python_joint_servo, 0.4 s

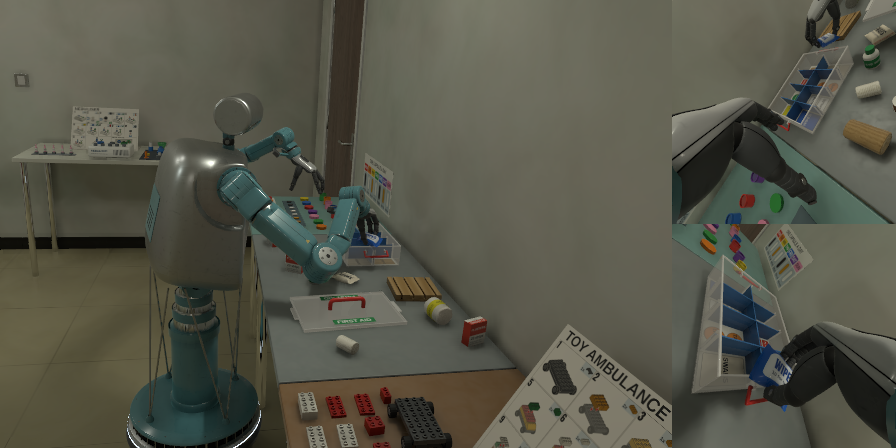R joints 56 35 -35 116 45 -76 7, 573 -142 894, 24 1 -97, 74 64 20, 40, tips 15 18 125, 21 73 125, 4 73 125. L joints 71 62 -36 127 79 -83 21, 475 233 973, 0 0 -100, -82 57 0, 96, tips 15 12 123, 21 -106 124, 4 -106 125. Torso joints 201. Base. Camera -259 -1683 1482, 40 87 -30, 92 -40 7
right.servo_j([0.974, 0.614, -0.612, 2.017, 0.779, -1.334, 0.130])
right.gripper.move(0.040)
right.move_thumb(0.015, 0.018, 0.125)
right.move_index(0.021, 0.073, 0.125)
right.move_middle(0.004, 0.073, 0.125)
left.servo_j([1.236, 1.086, -0.632, 2.213, 1.377, -1.456, 0.359])
left.gripper.move(0.096)
left.move_thumb(0.015, 0.012, 0.123)
left.move_index(0.021, -0.106, 0.124)
left.move_middle(0.004, -0.106, 0.125)
torso.move(0.201)
base.move(0.000, 0.000, 0.000)

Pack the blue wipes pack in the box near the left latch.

right.servo_j([1.083, 0.406, -0.737, 1.845, 0.817, -1.259, -0.036])
right.gripper.move(0.037)
right.move_thumb(0.015, 0.019, 0.124)
right.move_index(0.021, 0.072, 0.125)
right.move_middle(0.004, 0.072, 0.125)
left.servo_j([1.235, 1.087, -0.631, 2.213, 1.378, -1.455, 0.358])
